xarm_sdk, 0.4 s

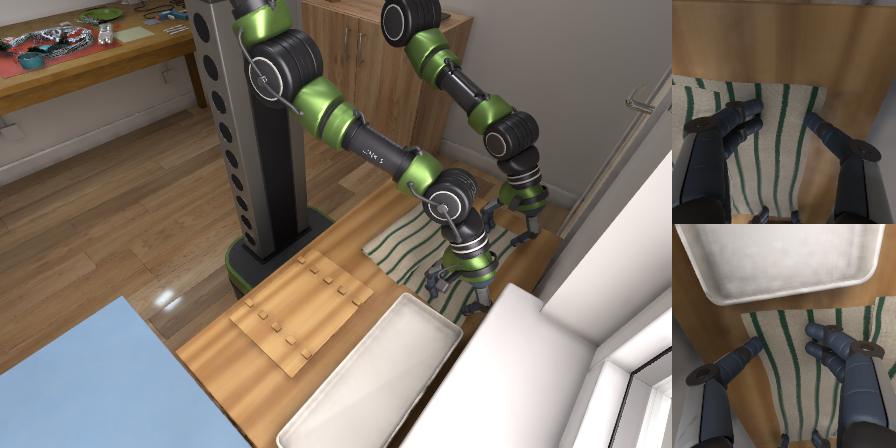R 637 -129 17, -2 0 -100, -100 1 2, 45, tips 0 -31 145, 12 31 146, -12 31 146. L 628 104 17, -1 0 -100, 100 -2 -1, 45, tips 0 32 145, 12 -31 146, -12 -31 146. Base. Camera 733 -570 626, -47 51 -72, 72 69 2
right.set_servo_cartesian([636.5, -129.1, 16.8, 179.0, -0.1, -90.8])
right.set_gripper_position(306)
right.move_thumb(0.0, -31.4, 144.9)
right.move_index(11.5, 31.1, 146.4)
right.move_middle(-11.5, 31.0, 146.4)
left.set_servo_cartesian([627.6, 104.3, 17.3, -179.1, -0.1, 88.8])
left.set_gripper_position(306)
left.move_thumb(0.0, 31.7, 145.5)
left.move_index(11.5, -30.7, 146.5)
left.move_middle(-11.5, -30.9, 146.4)
base.move(0.0, 0.0, 0.0)

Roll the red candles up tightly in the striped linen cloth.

right.set_servo_cartesian([632.4, -129.1, 13.8, 179.0, -0.1, -90.8])
right.set_gripper_position(225)
right.move_thumb(0.0, -23.4, 143.8)
right.move_index(11.5, 24.2, 145.4)
right.move_middle(-11.5, 24.2, 145.4)
left.set_servo_cartesian([623.5, 104.3, 14.2, -179.0, 0.0, 88.8])
left.set_gripper_position(266)
left.move_thumb(0.0, 29.2, 145.5)
left.move_index(11.5, -28.7, 146.5)
left.move_middle(-11.5, -28.9, 146.4)
